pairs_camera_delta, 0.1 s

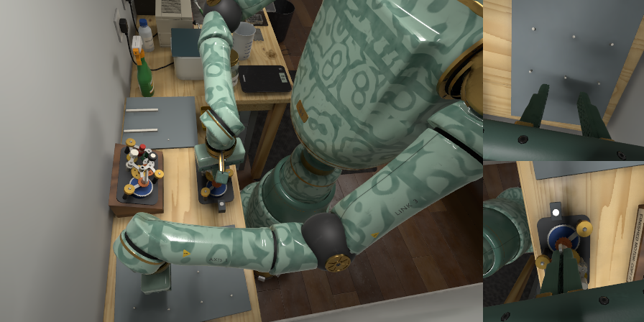R -63 37 710, -12 55 83, -94 19 -26, 3. L -170 236 581, -12 54 83, 16 84 -52, 40. Base. Camera 731, 12 -54 -84

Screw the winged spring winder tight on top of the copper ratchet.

R: position x=+0 y=+3 z=+6 rotation rx=+0.0 ry=+0.0 rz=+0.1 grip=-3
